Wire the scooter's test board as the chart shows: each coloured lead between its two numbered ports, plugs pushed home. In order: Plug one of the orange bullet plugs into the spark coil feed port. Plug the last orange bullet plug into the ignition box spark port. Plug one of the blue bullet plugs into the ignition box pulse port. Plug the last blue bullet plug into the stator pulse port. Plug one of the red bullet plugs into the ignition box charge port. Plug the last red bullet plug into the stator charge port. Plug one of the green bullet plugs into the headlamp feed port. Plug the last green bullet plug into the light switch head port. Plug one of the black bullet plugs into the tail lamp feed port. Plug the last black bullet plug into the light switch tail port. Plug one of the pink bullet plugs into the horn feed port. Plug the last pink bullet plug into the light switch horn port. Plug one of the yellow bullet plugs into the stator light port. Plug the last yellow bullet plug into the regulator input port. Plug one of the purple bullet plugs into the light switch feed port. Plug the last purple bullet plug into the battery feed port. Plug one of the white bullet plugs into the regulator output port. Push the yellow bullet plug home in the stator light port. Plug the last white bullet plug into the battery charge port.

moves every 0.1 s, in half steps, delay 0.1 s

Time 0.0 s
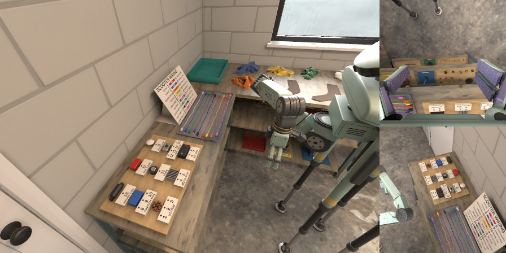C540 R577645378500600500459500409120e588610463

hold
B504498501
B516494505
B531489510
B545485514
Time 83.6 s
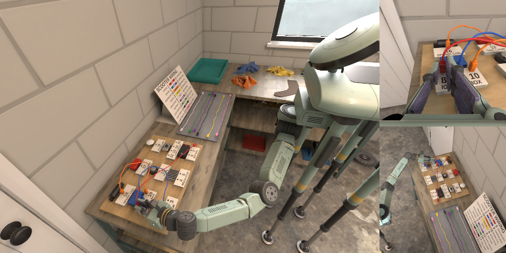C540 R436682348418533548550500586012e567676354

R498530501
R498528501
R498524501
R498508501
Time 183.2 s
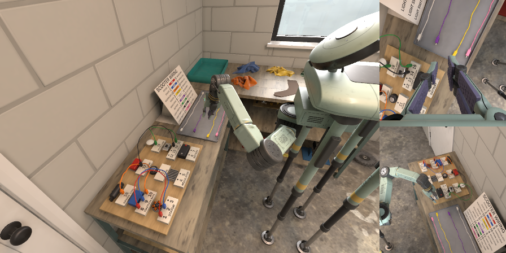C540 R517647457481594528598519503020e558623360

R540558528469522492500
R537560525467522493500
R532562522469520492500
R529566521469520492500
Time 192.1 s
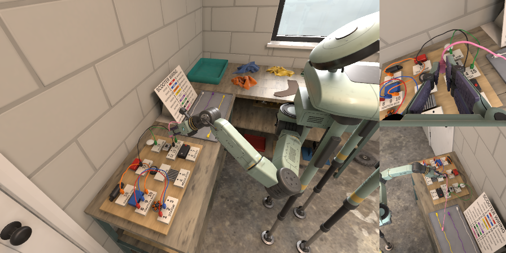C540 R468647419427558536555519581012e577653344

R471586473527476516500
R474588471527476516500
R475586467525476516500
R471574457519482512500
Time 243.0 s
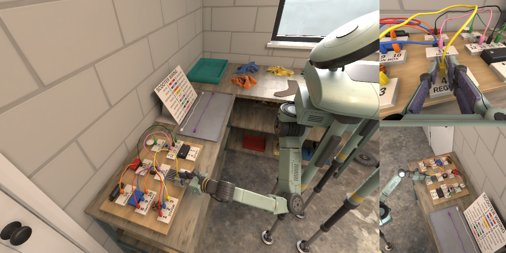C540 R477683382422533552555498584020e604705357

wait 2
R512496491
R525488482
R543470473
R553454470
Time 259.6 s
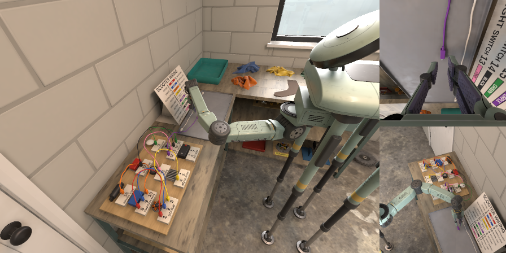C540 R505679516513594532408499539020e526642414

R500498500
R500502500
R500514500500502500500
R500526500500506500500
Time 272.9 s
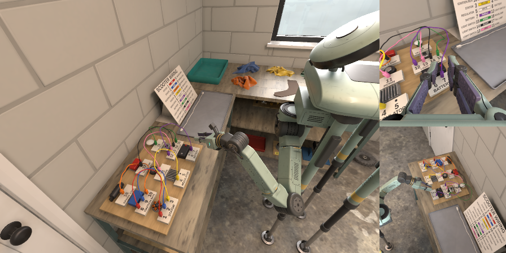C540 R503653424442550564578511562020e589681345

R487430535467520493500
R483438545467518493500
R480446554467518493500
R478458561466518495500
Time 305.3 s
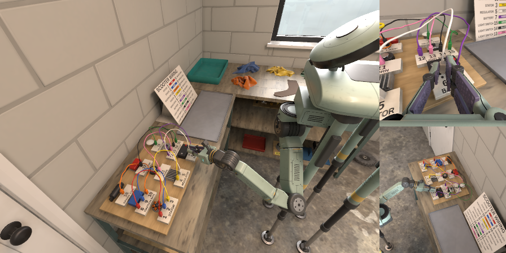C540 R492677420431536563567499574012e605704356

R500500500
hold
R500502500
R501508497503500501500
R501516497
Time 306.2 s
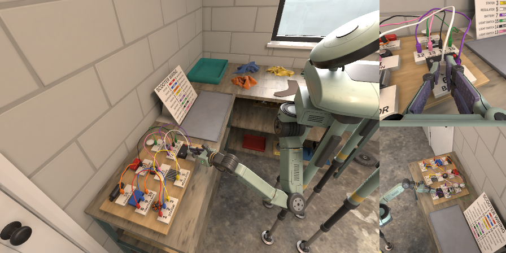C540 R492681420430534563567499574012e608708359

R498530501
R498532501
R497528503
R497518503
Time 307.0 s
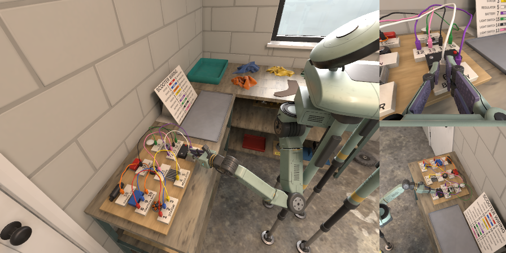C540 R492683420431535563567499574012e609709359

R500496500
hold
R500496500503500501510
R500498500503500501508
R500504500
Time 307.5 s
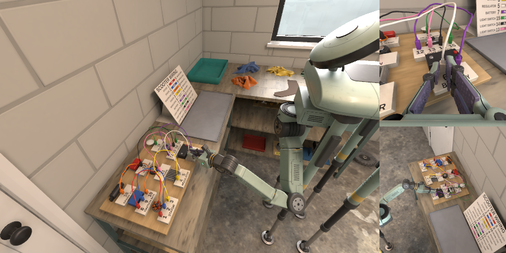C540 R492683420431534564567498574015e608709359

R500506500
hold
hold
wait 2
R509496490
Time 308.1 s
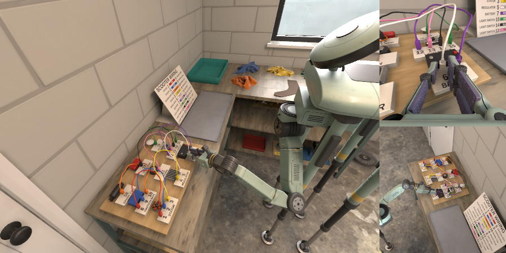C540 R492683420431534564567498574020e609710360

R522488479
R541472461
R553456453500502500540
R554436450500502500540
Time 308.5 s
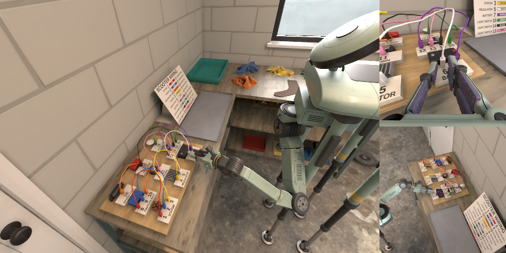C540 R499678413431534564567498574020e615708358

R547420455500500500540
R538408465500500500540
R529408474500502500539
R523418481
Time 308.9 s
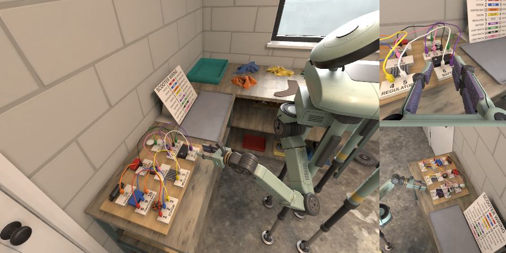C540 R508661405431534564567498574049e617698350

R516432486500500500500
R511452490
R506472493
R503488497
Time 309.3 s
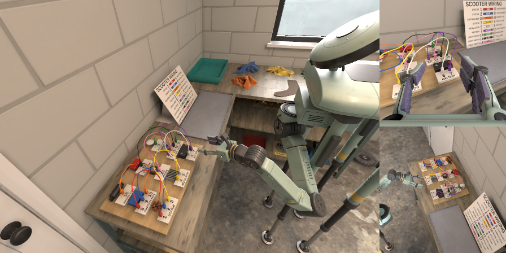C540 R511650403431535563567498574070e617690345

hold
hold
hold
hold
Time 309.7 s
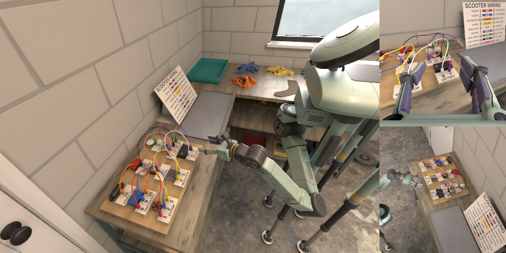C540 R511650403431534564567498574070e617690345

hold
hold
hold
hold
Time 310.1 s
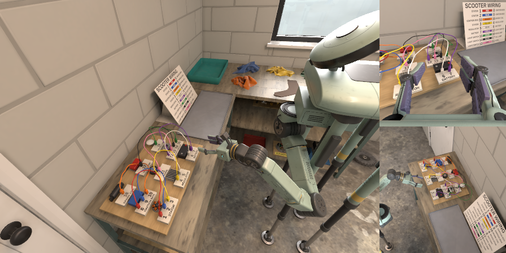C540 R511650403431534564567498574070e617690345

hold
hold
hold
hold
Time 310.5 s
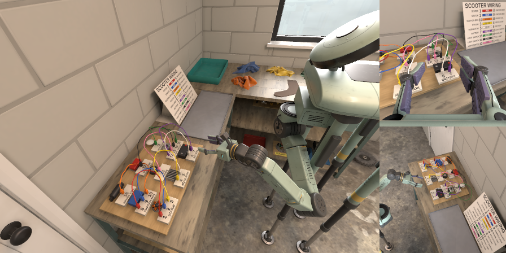C540 R511650403431534564567498574070e617690345

done
